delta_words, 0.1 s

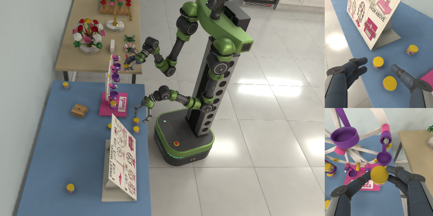R -90 1227 1515, -73 68 -6, -12 -4 99, 31, tips 0 -24 145, 12 24 146, -12 24 146. L 31 1396 1198, -37 67 -65, -87 0 49, 51, tips 0 35 145, 12 -33 146, -12 -34 147. Base. Camera 1495, 9 73 68, 99 -13 0

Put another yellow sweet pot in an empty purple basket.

R left 11 up 14 away 12 cw 5 tipleft 1 close 15t500510497i500491498m500490497 L right 0
